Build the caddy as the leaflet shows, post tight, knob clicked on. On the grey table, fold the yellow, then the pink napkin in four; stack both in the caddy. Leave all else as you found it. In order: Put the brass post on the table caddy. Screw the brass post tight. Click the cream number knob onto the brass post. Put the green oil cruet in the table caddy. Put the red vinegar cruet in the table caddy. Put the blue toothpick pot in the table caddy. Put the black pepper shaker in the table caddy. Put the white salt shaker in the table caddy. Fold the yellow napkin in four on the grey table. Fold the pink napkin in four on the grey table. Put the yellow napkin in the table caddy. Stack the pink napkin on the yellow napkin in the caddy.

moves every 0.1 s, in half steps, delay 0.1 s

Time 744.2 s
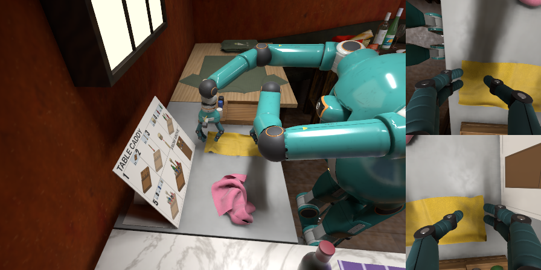C538 R498661451499600500402499521035t500473646i512525647m488525647e556588497 L554661440500600500401500511035t500527646i512475647m488475647e541602368

R500556497502498501500 L501554498500500497500
R501550498 L501546498
R500532500 L500532500
hold
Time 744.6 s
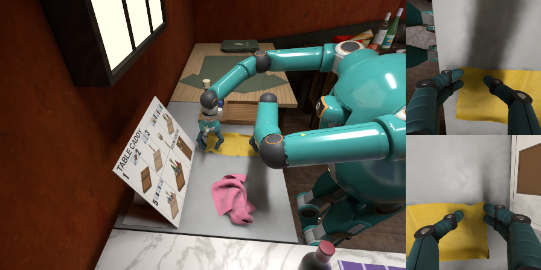C538 R498672450499600500402499520034t500474646i512525647m488525647e555595495 L555672440502600499401503511035t500526646i512475647m488475647e542609367

L500502500
R500500500
hold
R500502500 L500502500
R500504500 L500506500
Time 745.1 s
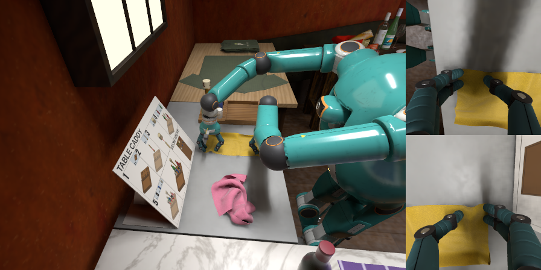C538 R498674450498600500402498520034t500474646i512525647m488525647e556596494 L555674440502600500401502511035t500526646i512475647m488475647e543610367

R500506500 L500508500
R500510500 L500508500
hold
L503508500
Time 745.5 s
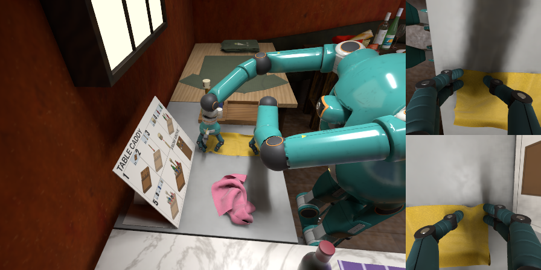C538 R498674450498600500402498520034t500474645i512525647m488525646e556596494 L555674440502600500401502511034t500526645i512475647m488475647e543610367

R502508501t500505500i500495500m500495500 L500508500t500496500i500505500m500505500
R506508500 L497508500
R506508500i500495500 L494506500t500496500i500505500m500505500
R506506500t500504500i500495500m500496500 L494506500t500497501i500505500m500505500
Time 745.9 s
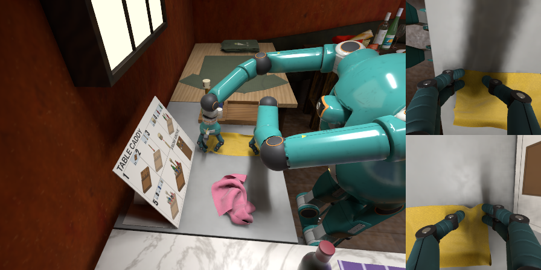C538 R498674450499600500402499520027t500477645i512522647m488521646e556596494 L554674440501600500401501511028t500523645i512478647m488478647e543610367

R507506501t500504500i500495500m500496500 L493506499t500497501i500505500m500505500
R507506501i500495500m500496500 L493506499t500497501i500505500m500505500
R507506501t500503500i500495500m500496500 L493506499t500497501i500505500m500505500
R507506501t500503501i500496500m500496501 L493506499t500497501i500505500m500505500
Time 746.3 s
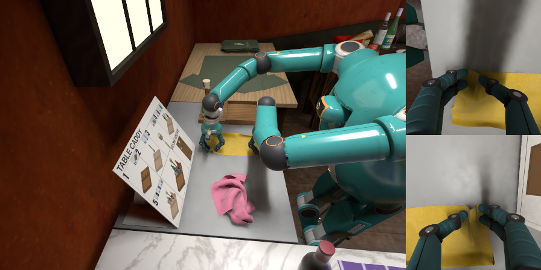C538 R500674450498600500402498520017t500482645i512516646m488517646e556596496 L553674440502600500401502511017t500518645i512484647m488484647e543610367

R508508499t500503501i500496500 L493506499t500497501i500505500m500505500
R508508499t500503501i500496500m500496500 L493506499t500497501i500505500m500505500
Rt500503500i500496500m500495500 Lt500496501i500505500m500505500
R504508501t500503500i500496500 Lt500496501i500505500m500505500
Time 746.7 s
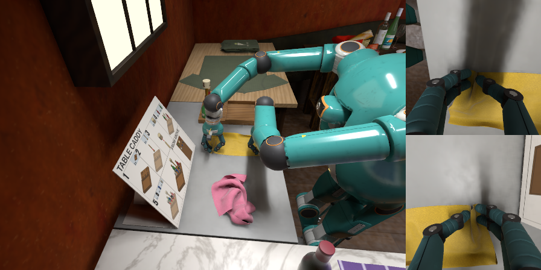C538 R501674449498600500402498520007t500487645i512511646m488512646e556596497 L551674440502600500401502511006t500512645i512489647m488489647e543610367

Rt500503500i500495500m500496500 L498508499t500496501i500505500m500506500
Rt500503501i500495500m500495500 Lt500501500i500506500m500506500
Rt500499501i500495500 L501508498i500506500m500506500
Ri500495500m500495500 Lt500498499i500502499m500502499
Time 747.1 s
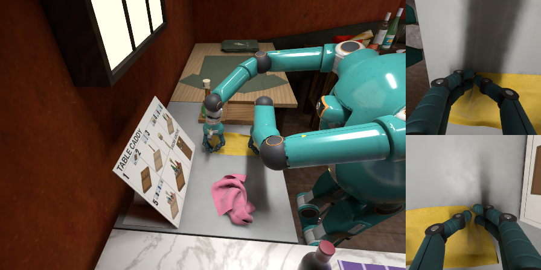C538 R501674449498600500402498520001t500489645i512506647m488509647e556595497 L551674440502600500401502511000t500509646i512494647m488495647e543609367

R499508502t500498500i500495500m500494500 L498506499t500491497i500504497m500504497
Rm500494500 Lt500486494i500508495m500508495
Rt500501499i500499499m500499499 Lt500483492i500511494m500511494
Rt500508497i500495497m500496497 L501506498t500485493
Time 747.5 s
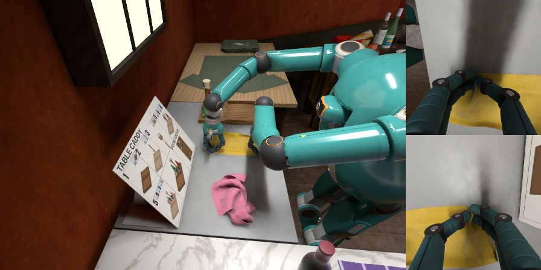C538 R501674449498600500402498520000t500487646i512502647m488504647e556595497 L551674440502600500401502511000t500509645i512496646m488496646e543610367

Rt500514494i500491495m500492495
Rt500516493i500489494m500489494
Rm500489495
R502506501
hold
R500496500 L501496498
